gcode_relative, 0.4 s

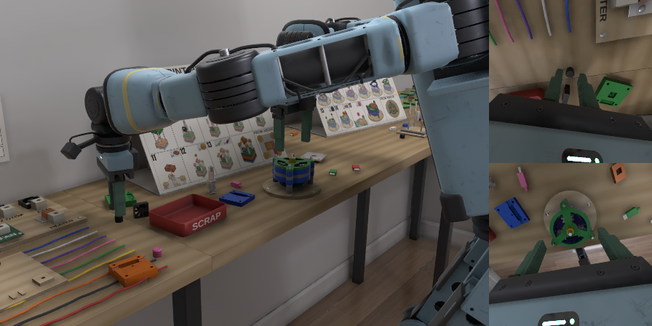R 371 5 117, 0 0 -100, -29 -96 0, 90. L 626 320 32, 0 0 -100, 78 -63 0, 27. Base. Camera -4 1097 429, 39 -87 -30, -91 -41 0

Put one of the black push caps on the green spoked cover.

T2 G91 G1 X-0.3 Y0.4 Z-10.0
